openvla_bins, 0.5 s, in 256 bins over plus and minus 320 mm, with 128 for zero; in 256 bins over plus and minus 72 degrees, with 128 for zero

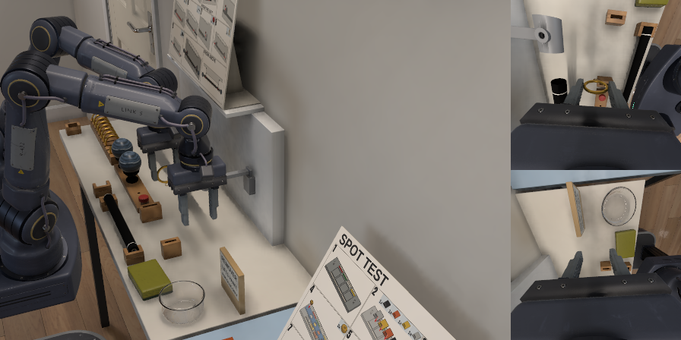R -116 95 1466, 1 88 47, -92 19 -34, 50. L -215 6 1695, 2 88 48, -92 20 -34, 46. Base. Camera 954, -2 -88 -47

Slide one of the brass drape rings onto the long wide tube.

128 128 128 128 128 128 117 155 127 129 128 128 129 93 128 128 128
